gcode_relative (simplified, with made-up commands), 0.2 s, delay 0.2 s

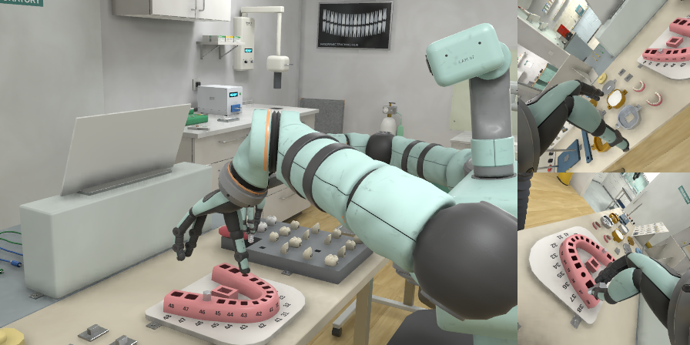R 566 -90 138, 0 0 -100, -4 100 0, 8, tips 13 28 104, 19 47 104, 6 51 106. L 348 371 267, 0 0 -100, -100 0 0, 81, tips 13 10 103, 18 -89 104, 3 -90 105. Base. Camera -63 947 556, 50 -84 -23, -86 -52 2

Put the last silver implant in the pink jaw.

T1 G91 G1 X-7.1 Y19.5 Z-15.3 A-0.1 B0.1 C6.3 S0.0
T1 M100 (thumb) 0.0 -2.0 1.0
T1 M100 (index) 0.8 1.1 0.6
T1 M100 (middle) -0.1 1.2 0.7
T2 G91 G1 X-0.1 Y0.4 Z-0.1
